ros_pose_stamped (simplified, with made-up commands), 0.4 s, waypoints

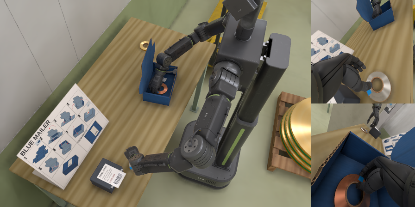R 408 28 16, -4 5 -100, 21 98 4, 14, tips 11 21 104, 17 48 104, 4 47 106, -11 44 102, -23 46 92. L 364 473 76, -1 -7 -100, -71 70 -4, 38, tips 13 -14 104, 18 -64 106, 3 -65 105, -10 -65 102, -23 -67 92. Base. Camera 114 932 1328, 18 -52 -83, -94 -33 1
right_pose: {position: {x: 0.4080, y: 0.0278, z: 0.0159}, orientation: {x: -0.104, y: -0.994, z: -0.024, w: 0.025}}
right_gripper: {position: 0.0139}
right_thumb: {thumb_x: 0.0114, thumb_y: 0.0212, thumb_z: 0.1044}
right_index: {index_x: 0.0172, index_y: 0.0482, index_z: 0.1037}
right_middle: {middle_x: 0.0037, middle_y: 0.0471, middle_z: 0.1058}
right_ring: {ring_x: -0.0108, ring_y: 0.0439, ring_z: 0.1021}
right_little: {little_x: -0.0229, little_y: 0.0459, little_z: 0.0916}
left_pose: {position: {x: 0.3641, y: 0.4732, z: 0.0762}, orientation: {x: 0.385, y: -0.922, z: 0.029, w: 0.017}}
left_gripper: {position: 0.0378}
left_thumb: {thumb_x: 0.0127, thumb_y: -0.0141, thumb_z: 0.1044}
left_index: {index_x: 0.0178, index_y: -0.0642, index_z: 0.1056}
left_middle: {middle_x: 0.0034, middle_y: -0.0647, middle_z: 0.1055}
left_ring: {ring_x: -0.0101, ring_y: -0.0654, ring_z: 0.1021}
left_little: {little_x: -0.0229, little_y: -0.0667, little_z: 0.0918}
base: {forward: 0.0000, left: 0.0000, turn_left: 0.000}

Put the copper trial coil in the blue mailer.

right_pose: {position: {x: 0.4082, y: 0.0275, z: 0.0153}, orientation: {x: -0.105, y: -0.994, z: -0.023, w: 0.026}}
right_gripper: {position: 0.0160}
right_thumb: {thumb_x: 0.0108, thumb_y: 0.0194, thumb_z: 0.1045}
right_index: {index_x: 0.0175, index_y: 0.0499, index_z: 0.1039}
right_middle: {middle_x: 0.0036, middle_y: 0.0485, middle_z: 0.1058}
right_ring: {ring_x: -0.0105, ring_y: 0.0453, ring_z: 0.1022}
right_little: {little_x: -0.0229, little_y: 0.0474, little_z: 0.0916}
left_pose: {position: {x: 0.3643, y: 0.4732, z: 0.0763}, orientation: {x: 0.385, y: -0.922, z: 0.028, w: 0.017}}
left_gripper: {position: 0.0377}
left_thumb: {thumb_x: 0.0130, thumb_y: -0.0144, thumb_z: 0.1045}
left_middle: {middle_x: 0.0034, middle_y: -0.0648, middle_z: 0.1054}
left_ring: {ring_x: -0.0101, ring_y: -0.0655, ring_z: 0.1022}
left_little: {little_x: -0.0229, little_y: -0.0669, little_z: 0.0918}
